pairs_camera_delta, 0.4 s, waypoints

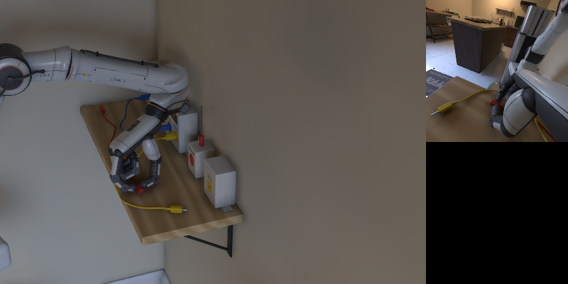R -190 125 1808, 11 98 18, -91 17 -38, 0, tips 24 50 154, 26 80 156, 9 63 92, -14 59 83, -31 58 75. Base. Camera 1050, 1 -85 -52

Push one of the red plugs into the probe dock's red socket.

position x=+16 y=-37 z=-8 rotation rx=+0.1 ry=-4.7 rz=-2.7 thumb thumb_x=+1 thumb_y=+8 thumb_z=-3 index index_x=+1 index_y=-8 index_z=-3 middle middle_x=+0 middle_y=+1 middle_z=-3 ring ring_x=+0 ring_y=+2 ring_z=-3 little little_x=+0 little_y=+0 little_z=-2 | base forward=+0 left=+0 turn_left=+0.0
